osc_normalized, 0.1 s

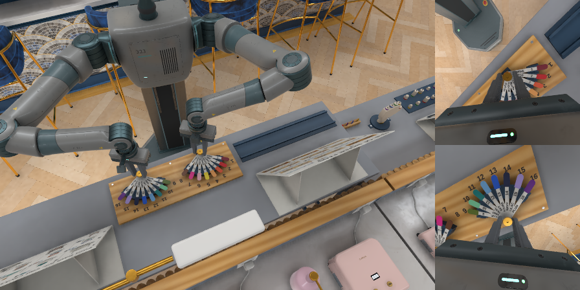R 482 -172 52, 0 0 -100, -42 -91 0, 31. L 446 80 50, 1 0 -100, 48 88 0, 31. Base. Camera 1054 -22 1067, -51 15 -85, 27 96 1

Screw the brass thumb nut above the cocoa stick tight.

[0.000, 0.000, 0.000, -0.001, 0.002, 0.336, 0.52, 0.000, 0.000, 0.000, -0.002, -0.004, 0.336, 0.52, 0.000, 0.000, 0.000]
